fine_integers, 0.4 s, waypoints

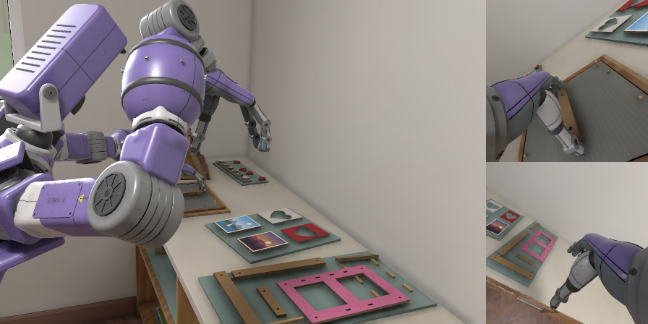R 425 -258 447, 0 0 -100, 100 0 0, 96, tips 15 -12 123, 21 106 124, 4 106 125, -13 107 122. L 569 611 29, 6 -3 -100, -100 -3 -6, 96, tips 15 24 116, 21 -114 119, 4 -114 121, -13 -109 121. Base. Camera 157 -1030 661, 34 89 -29, 94 -35 4
42466,-25786,44670,22200,22213,21,9600,1494,-1203,12306,2111,10564,12424,395,10632,12533,-1255,10668,12163,56943,61071,2870,-22393,21750,-962,9600,1493,2365,11621,2084,-11408,11949,413,-11423,12081,-1278,-10906,12064,0,0,0

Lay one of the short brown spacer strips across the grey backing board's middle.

42500,-25760,44661,22201,22213,16,9600,1492,-1200,12307,2112,10562,12425,393,10631,12533,-1256,10666,12164,56938,61068,2986,-22393,21754,-949,9600,1552,2310,11670,2081,-11299,11940,395,-11363,12125,-1241,-10982,11994,-1,-2,2
